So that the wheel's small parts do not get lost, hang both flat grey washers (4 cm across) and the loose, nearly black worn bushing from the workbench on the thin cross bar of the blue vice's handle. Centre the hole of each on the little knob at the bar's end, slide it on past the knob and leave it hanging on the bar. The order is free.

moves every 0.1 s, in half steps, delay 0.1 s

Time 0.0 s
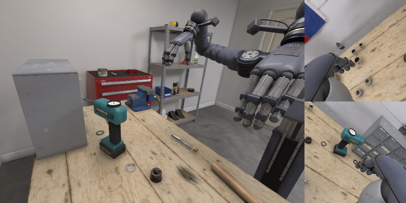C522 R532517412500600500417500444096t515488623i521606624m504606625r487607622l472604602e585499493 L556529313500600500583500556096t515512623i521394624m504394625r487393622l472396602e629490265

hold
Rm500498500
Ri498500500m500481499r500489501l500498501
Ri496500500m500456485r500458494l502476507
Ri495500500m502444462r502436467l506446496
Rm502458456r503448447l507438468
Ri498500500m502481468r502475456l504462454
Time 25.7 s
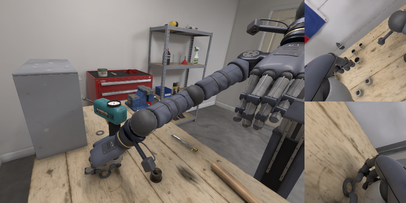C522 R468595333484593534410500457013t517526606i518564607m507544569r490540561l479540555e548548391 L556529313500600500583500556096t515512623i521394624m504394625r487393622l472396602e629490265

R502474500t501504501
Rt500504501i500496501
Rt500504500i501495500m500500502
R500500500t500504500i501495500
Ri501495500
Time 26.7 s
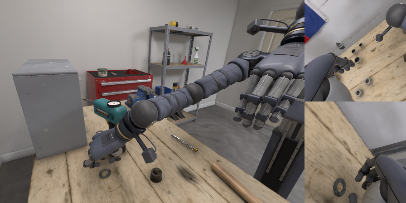C522 R468590333484593534410500457018t516524608i517570608m506543574r490540566l479539559e547546392 L556529313500600500583500556096t515512623i521394624m504394625r487393622l472396602e629490265

hold
Rt501499500
hold
hold
R498514500
R498528498
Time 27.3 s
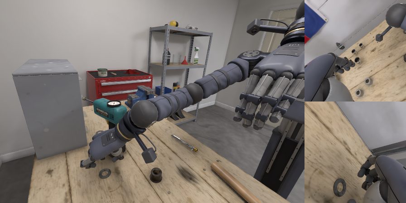C522 R468590333484593534410500457029t516516607i516577607m506543574r490540566l479539559e547546392 L556529313500600500583500556096t515512623i521394624m504394625r487393622l472396602e629490265

R498536498
R500536500
R500530502
R500522500
R500512500
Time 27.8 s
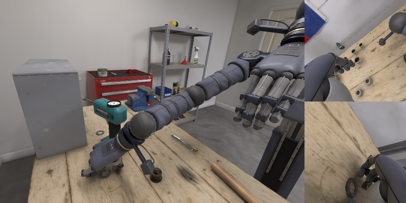C522 R468599333484593534410500457029t516516607i516577607m506543574r490540566l479539559e548548390 L556529313500600500583500556096t515512623i521394624m504394625r487393622l472396602e629490265

hold
R500504500
Ri500500501
Rt501504500i500496501
Rt501505500
Ri501495500
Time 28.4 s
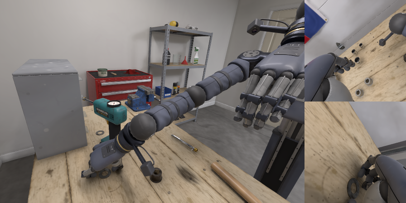C522 R468599333483593534410500457027t516518607i516576607m506543574r490540566l479539559e549549389 L556529313500600500583500556096t515512623i521394624m504394625r487393622l472396602e629490265

Rt501503500i501495500
Ri501495500
Rt500502500i500495501
Ri500495501
Rt500503500i500495501
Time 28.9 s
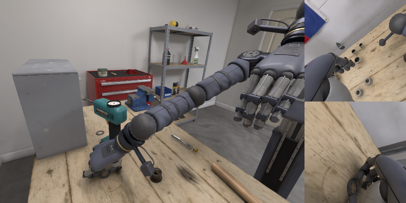C522 R468599333483593534410499457019t517523607i517570607m506543574r490540566l479539559e549549389 L556529313500600500583500556096t515512623i521394624m504394625r487393622l472396602e629490265

Rt501503500i501495500
Rt500501499i500498499
Rt501503498i501496498m500500497r500500498l500500498
Rt500503498r500500497l501500497
Rt500504499i501495499m500500497
R500496502m500500497r500500497l501501497
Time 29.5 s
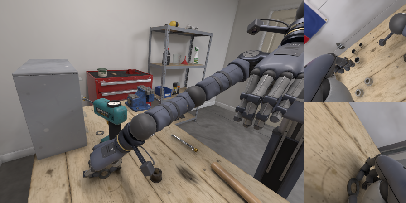C522 R468599333483593534410499457018t517523607i517569607m506544572r490540564l479539557e549549389 L556529313500600500583500556096t515512623i521394624m504394625r487393622l472396602e629490265

R500488502m500500497r500500497
R500478500m500500497l500500498
R500470500m500500497r500501498l500500498
R500462500t500502500i500498500l500501498
R500460502t501503501i500496501m500500507r500500506l500499505
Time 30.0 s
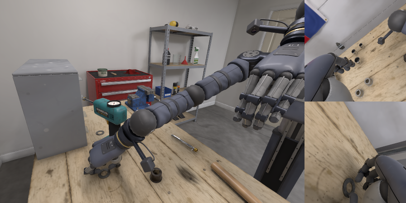C522 R468594333484593534410500457012t517527606i518564607m506544567r490540560l479540554e547547391 L556529313500600500583500556096t515512623i521394624m504394625r487393622l472396602e629490265

R500474500t501504500l500499506
Rt501504500i501496501
Rt500504500i500495500
Rt500503500i500495500
Rt500503500i500495500
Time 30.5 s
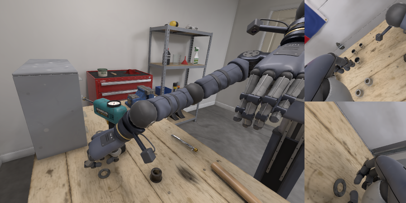C522 R468590333484593534410500457004t518532606i518559608m506543574r490540566l479539559e547546391 L556529313500600500583500556096t515512623i521394624m504394625r487393622l472396602e629490265

Rt500495500i499508500
Rt499486500i498518499
Rt498484501i497520500
hold
Rt498494500i499506500
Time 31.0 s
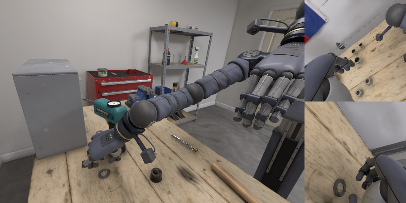C522 R468590333484593534410500457020t517522607i517571608m506544575r490540566l479539560e547546391 L556529313500600500583500556096t515512623i521394624m504394625r487393622l472396602e629490265

Rt499498500
Rt500499499
Rt501500500
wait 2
R500498500496508500500
R500498500492518499500
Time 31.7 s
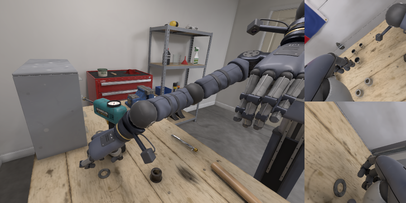C522 R468590333484593534410500457029t516517607i516577608m506544575r490540566l479539560e547546391 L556529313500600500583500556096t515512623i521394624m504394625r487393622l472396602e629490265

R500500500490526497500
R500500502488530498500
R500498500486532500500
R500500502486532498500
R500500502486532498500
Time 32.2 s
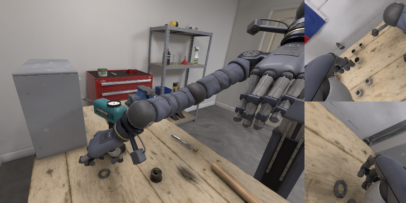C522 R468590333493596526402498482029t516517607i516577608m506544575r490540566l479539560e548544386 L556529313500600500583500556096t515512623i521394624m504394625r487393622l472396602e629490265

R500500500486534498500
R500498500486534498500
R500498502486532500500
R500500502490526499500
R500500502492518499500
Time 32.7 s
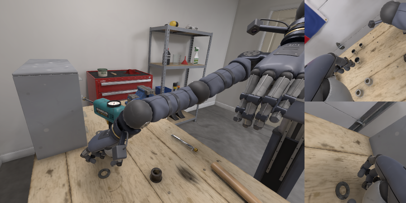C522 R468590332500599514401499511029t516517607i516577608m506544575r490540566l479539560e549542382 L556529313500600500583500556096t515512623i521394624m504394625r487393622l472396602e629490265

R500498500496510500500
hold
R500500500500500500500
hold
R500502500
